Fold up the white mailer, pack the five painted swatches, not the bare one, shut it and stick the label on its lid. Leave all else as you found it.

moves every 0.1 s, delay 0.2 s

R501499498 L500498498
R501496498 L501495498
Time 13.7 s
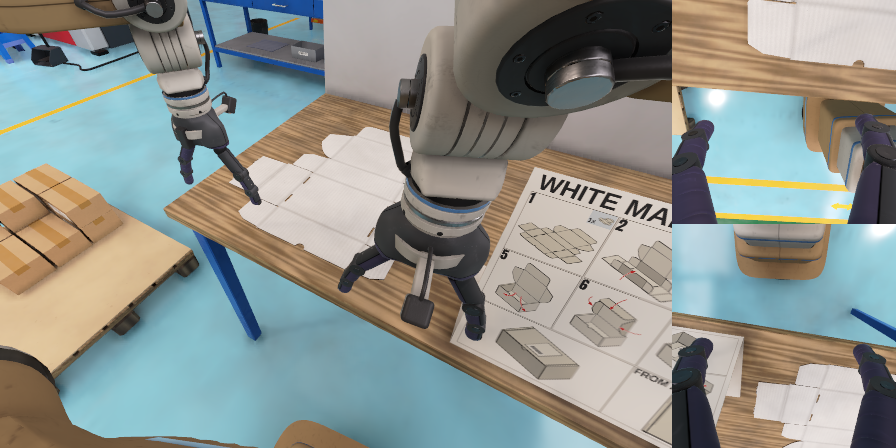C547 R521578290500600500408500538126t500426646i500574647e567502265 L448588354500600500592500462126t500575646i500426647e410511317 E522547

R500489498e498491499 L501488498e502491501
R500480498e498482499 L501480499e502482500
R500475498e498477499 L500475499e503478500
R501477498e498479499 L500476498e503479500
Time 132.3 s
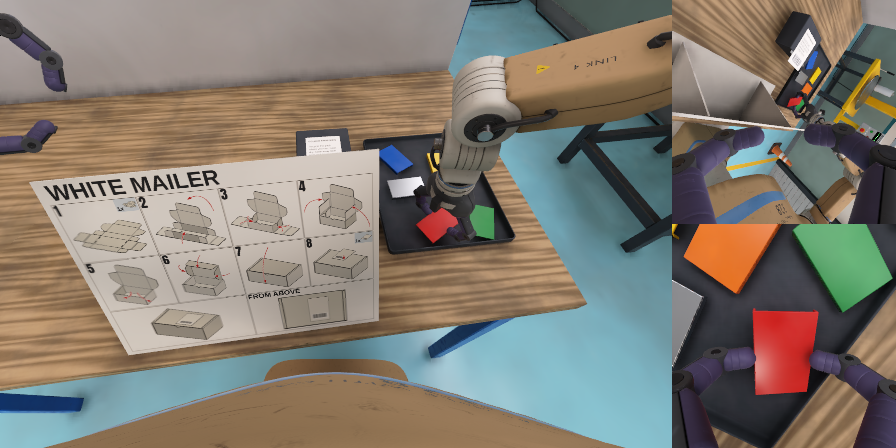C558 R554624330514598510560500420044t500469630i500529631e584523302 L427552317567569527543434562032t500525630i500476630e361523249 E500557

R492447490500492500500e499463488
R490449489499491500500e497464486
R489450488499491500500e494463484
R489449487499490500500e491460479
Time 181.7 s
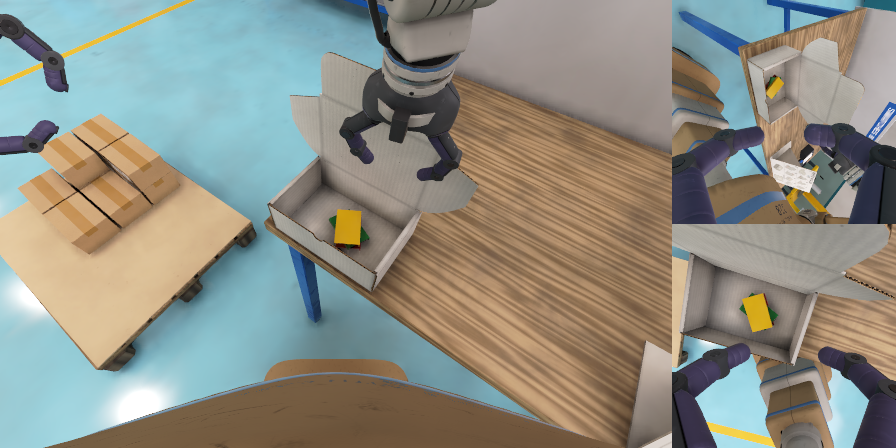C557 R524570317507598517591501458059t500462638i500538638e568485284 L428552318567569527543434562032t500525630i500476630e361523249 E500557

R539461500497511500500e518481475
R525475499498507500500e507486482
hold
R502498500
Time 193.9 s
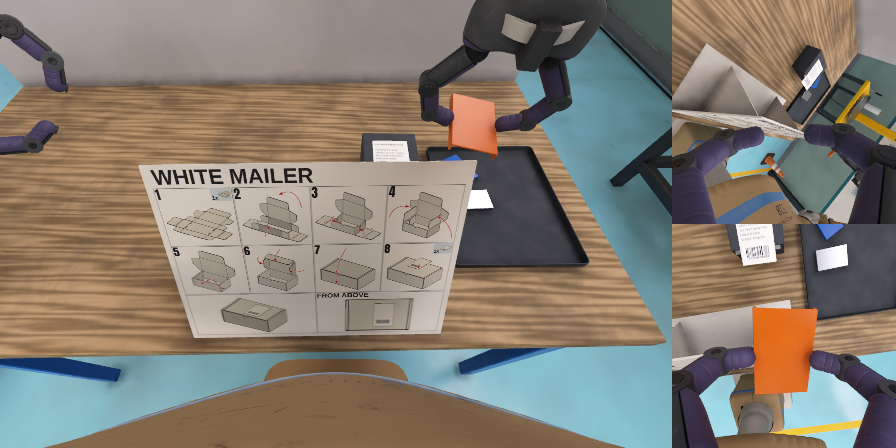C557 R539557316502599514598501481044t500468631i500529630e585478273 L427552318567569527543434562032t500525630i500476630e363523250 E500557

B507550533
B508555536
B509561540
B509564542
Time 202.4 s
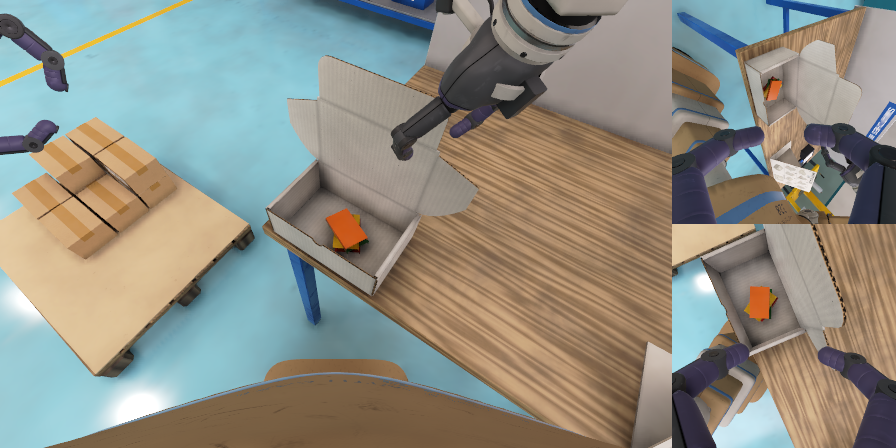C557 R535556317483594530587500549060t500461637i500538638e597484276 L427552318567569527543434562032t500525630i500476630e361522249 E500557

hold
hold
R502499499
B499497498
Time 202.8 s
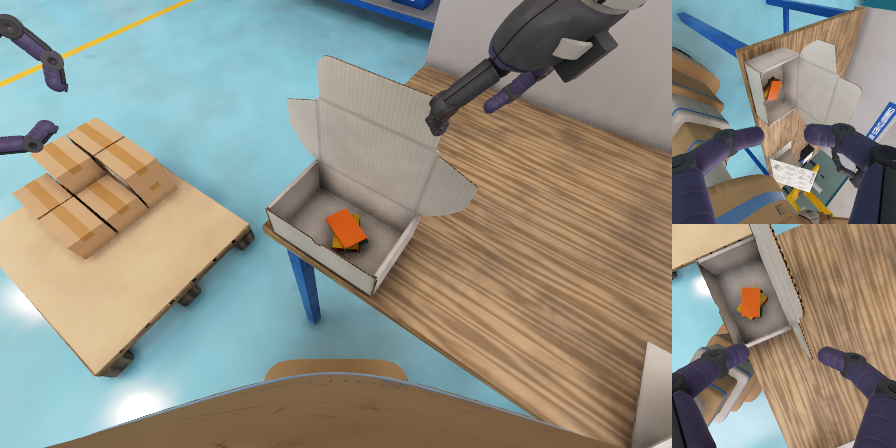C557 R537555318484594530587500549060t500461637i500538638e598483274 L427552318567569527543434562032t500525630i500476630e361523249 E500557

B498491495
B497483491
B495476486
B493470482
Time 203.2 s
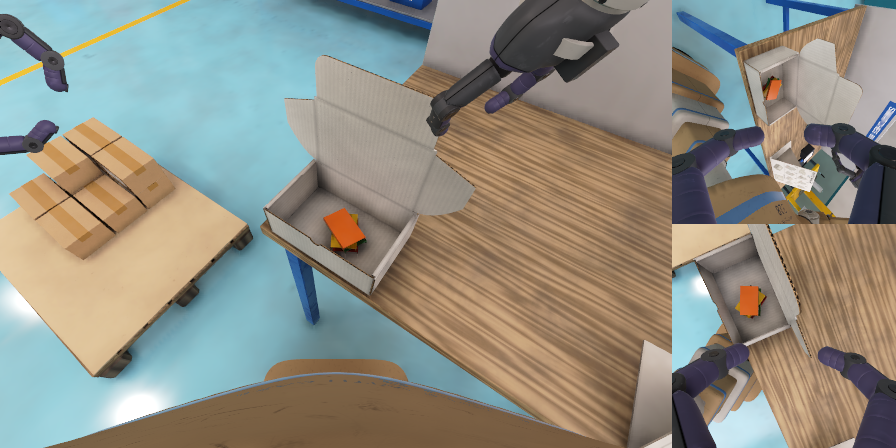C557 R538555318484594530587500548060t500461637i500538638e600483274 L428552318567569527543434562032t500525630i500476630e362522250 E500557

B491464479
B490458476
B489452473
B488447470
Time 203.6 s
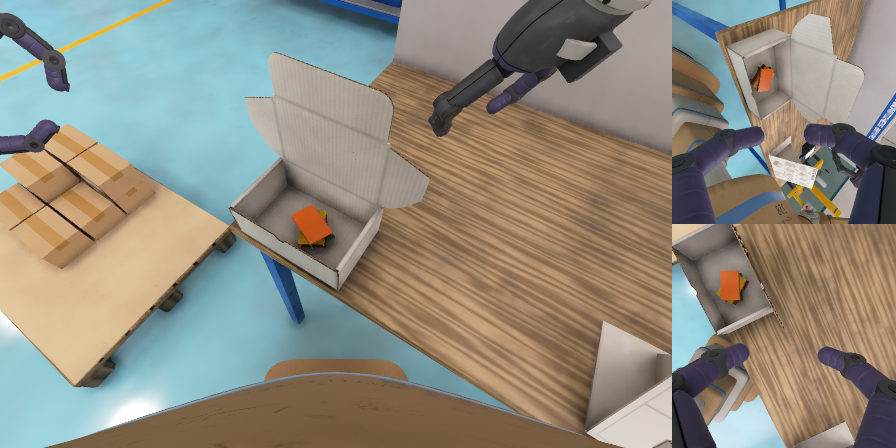C558 R537555318484594530587500548060t500461637i500538638e602483273 L428552317567569527543434562032t500525630i500476630e364522250 E500557

B486441466
B485439465
B485437464
R498498498501500500500 B483433461
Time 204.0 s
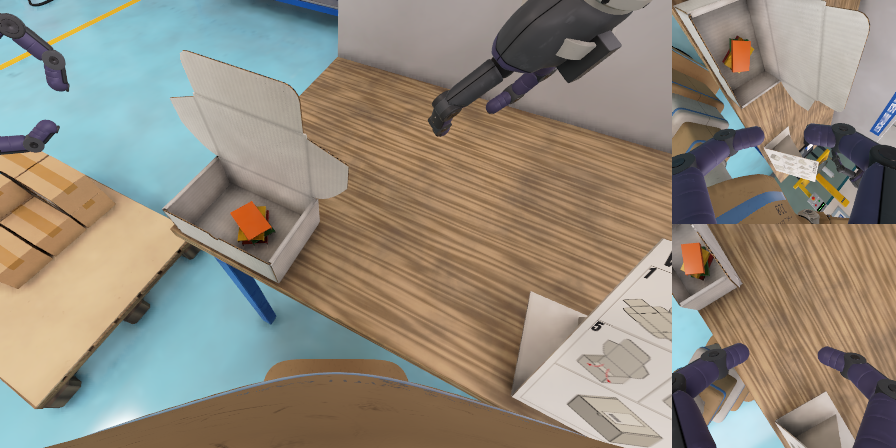C558 R537555318484594530588500548060t500461637i500538638e603483272 L428552317567569527543434562032t500525630i500476630e365522250 E500557

B483432460
B483430460
B483429460
B483432461
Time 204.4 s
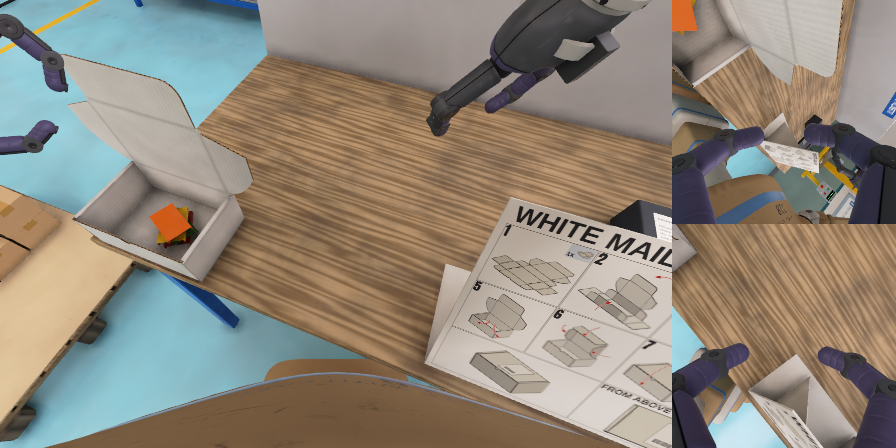C558 R537554318484594530588499548060t500461637i500538638e604483272 L428552317567569527543434562032t500525630i500476630e366522250 E500557

R500499499 B483433461
B483434462
B485438464
B485440465
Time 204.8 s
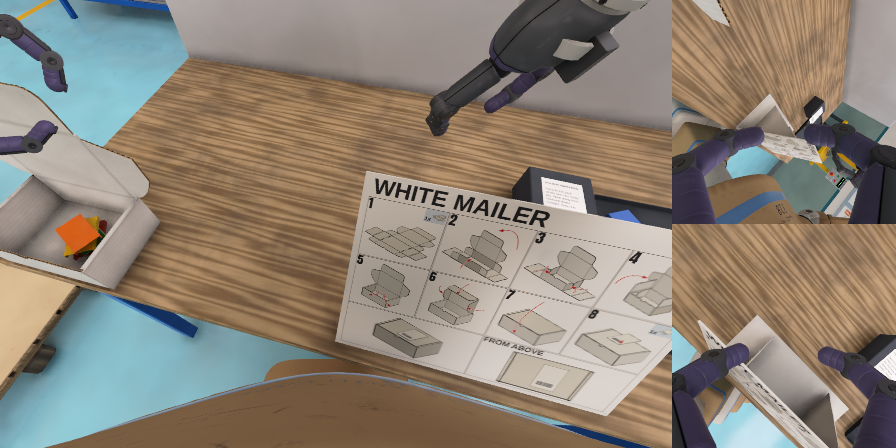C557 R537555318483594530588500548060t500461637i500538638e602483272 L427552317567569527543434562032t500525630i500476630e364523250 E500557

B486443468
B488448471
B490455474
B490460476
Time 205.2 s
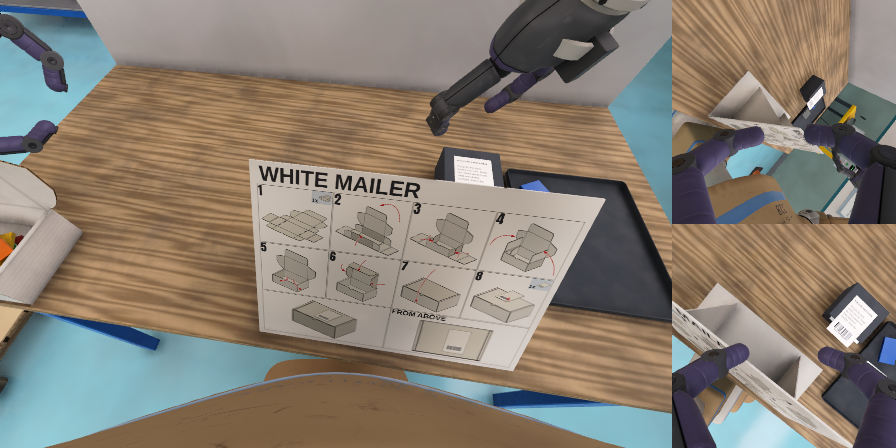C557 R537555318483594530588500548060t500461637i500538638e601483273 L427552318567569527543434562032t500525630i500476630e363523250 E500557

B492466480
B494472484
B495479489
B497486492
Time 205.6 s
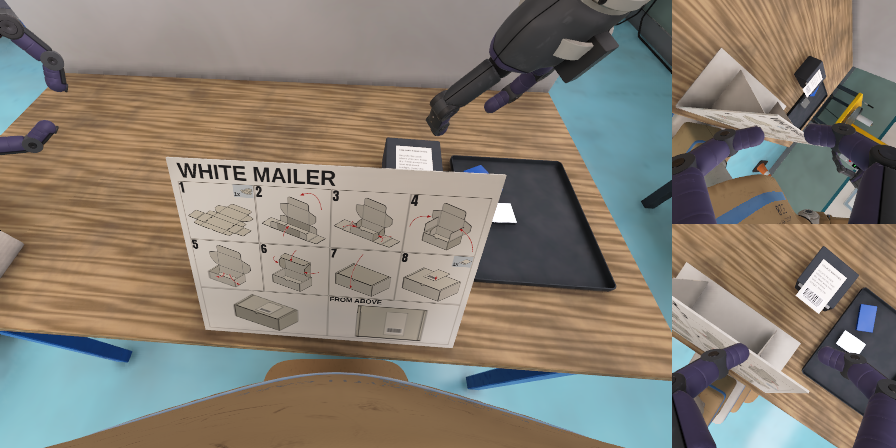C557 R537555318483594530587500548060t500461637i500538638e598483274 L427552318567569527543434562032t500525630i500476630e360523250 E500557

B499493496
hold
hold
hold
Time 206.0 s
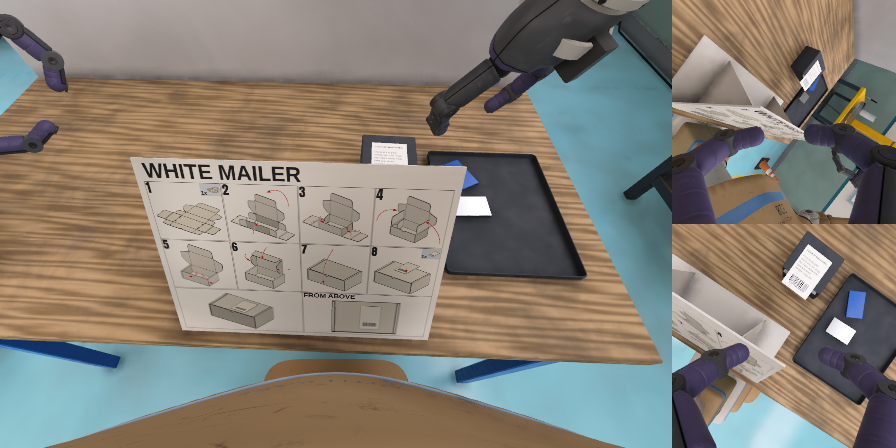C557 R537555318483594530587500548060t500461637i500538638e598483274 L427552318567569527543434562032t500525630i500476630e361522250 E500557

hold
hold
hold
hold
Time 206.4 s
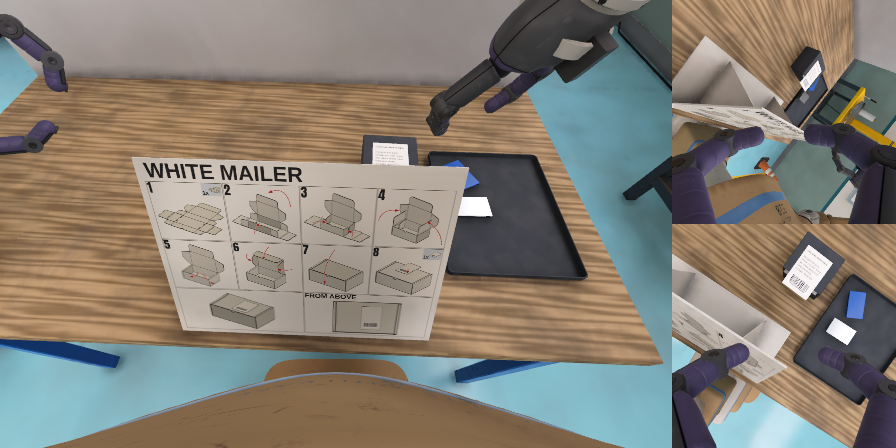C557 R537555318484594530588500548060t500461637i500538638e599483274 L427552318567569527543434562032t500525630i500476630e361523249 E500557

R514502517
R527505535500501500500
R534507543
R533507542501501500500
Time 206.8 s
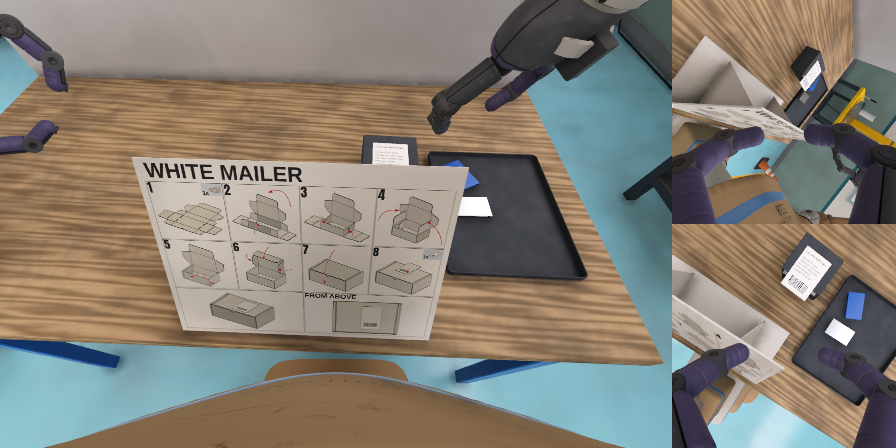C557 R541555323484594530588500548060t500461637i500538638e601486276 L427552318567569527543434562032t500525630i500476630e361522250 E500557

R533507542
R532506541501501500500
R532506542
R532508541501502500500
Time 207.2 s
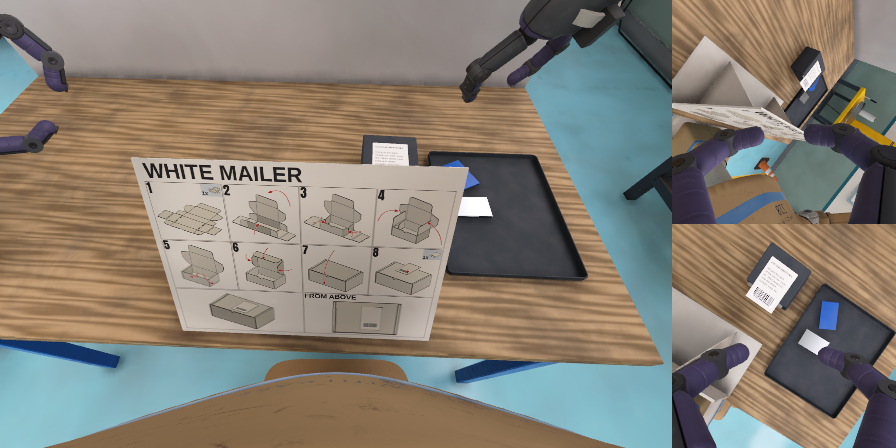C557 R554559341484594529588500547060t500461637i500538638e603491280 L427552318567569527543434562032t500525630i500476630e361523249 E500557

R527517535
R520527526502502500500
R513538516
R508547509501502500500
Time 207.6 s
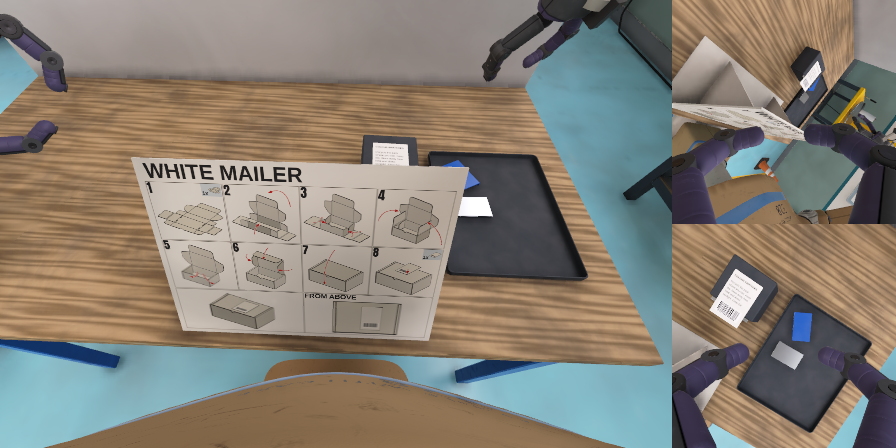C558 R566565358484594529589501545060t500461637i500538638e600498286 L427552317567569527543434562032t500525630i500476630e361523249 E500557

R506552506501503500500
R505552505501503500500
R505553505501503500500
R505552506
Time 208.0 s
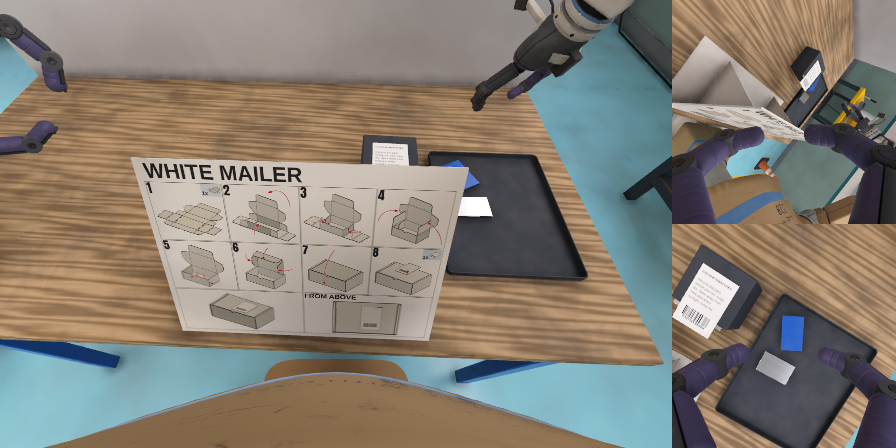C558 R570586362486594530591500542060t500461637i500538638e603509292 L427552317567569527543434562032t500525630i500476630e361523249 E500557

R505553505501502500500
R504552504501502501500
R503553502
R501548500
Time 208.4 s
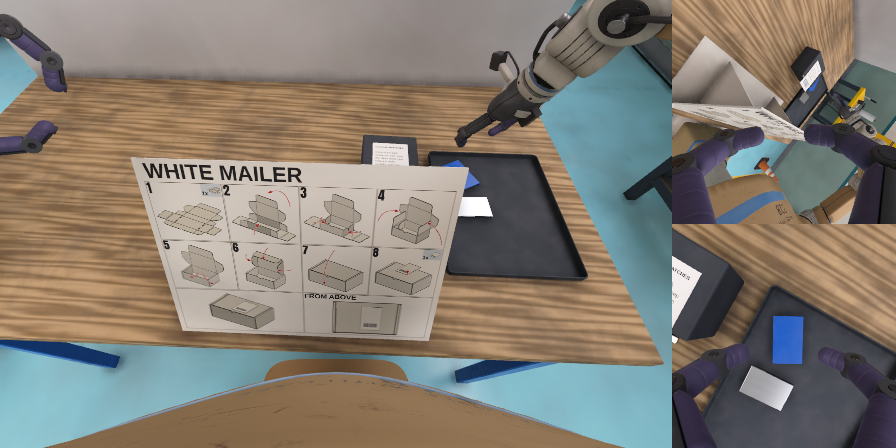C558 R572609365487594531592500539060t500461637i500538638e602523297 L427552317567569527543434562032t500525630i500476630e361523249 E500557

R500530498
hold
R500499499
hold
